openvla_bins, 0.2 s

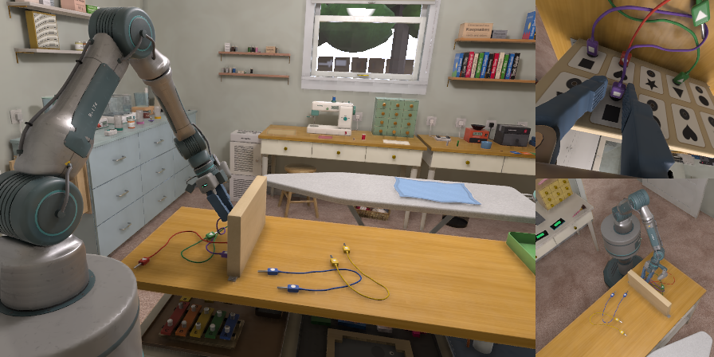R -116 109 1157, 47 86 20, 15 -30 94, 28. Base. Camera 1382, 4 -95 -30

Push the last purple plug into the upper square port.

127 126 129 128 128 128 96 128 128 128
